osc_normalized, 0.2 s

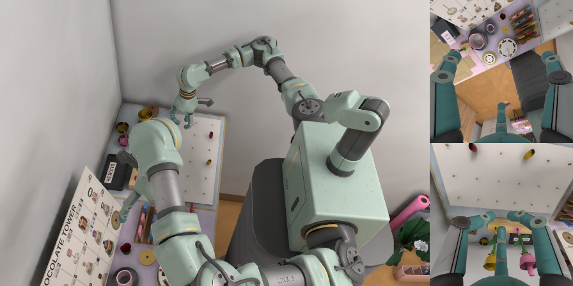R 422 -454 184, 4 4 -100, 44 90 6, 26, tips 0 -21 146, 18 10 147, -18 11 146. L 446 99 519, 0 0 -100, 0 -100 0, 142, tips 0 82 147, 71 -41 147, -71 -41 147. Base. Camera 381 515 1291, -6 -62 -78, -99 -4 11

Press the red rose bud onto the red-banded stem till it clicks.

[-0.234, -0.143, -0.110, -0.026, 0.012, 0.001, 0.64, 0.000, 0.000, 0.000, 0.000, 0.000, 0.000, 0.000, 0.000, 0.000, 0.000, 0.000, 0.000, 0.000, 0.000, 0.000, -1.00, 0.000, 0.000, 0.000, 0.000, 0.000, 0.000, 0.000, 0.000, 0.000, 0.000, 0.000, 0.000]
